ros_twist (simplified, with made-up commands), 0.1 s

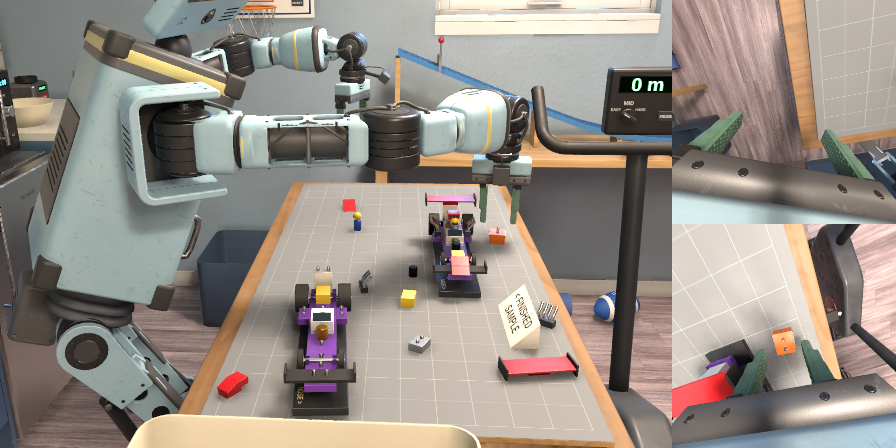R 655 -303 62, 0 0 -100, 79 -61 0, 48. L 604 260 142, 0 0 -100, -80 -59 0, 110. Base. Camera -186 -1378 528, 39 86 -34, 91 -41 -1

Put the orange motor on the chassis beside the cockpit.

right_twist: {linear: {x: 0.008, y: -0.006, z: -0.040}, angular: {x: 0.00, y: 0.00, z: -0.09}}
right_gripper: {position: 0.048}
left_twist: {linear: {x: 0.000, y: 0.000, z: 0.000}, angular: {x: 0.00, y: 0.00, z: 0.00}}
left_gripper: {position: 0.110}
cmd_vel: {linear: {x: 0.000, y: 0.000}, angular: {z: 0.00}}
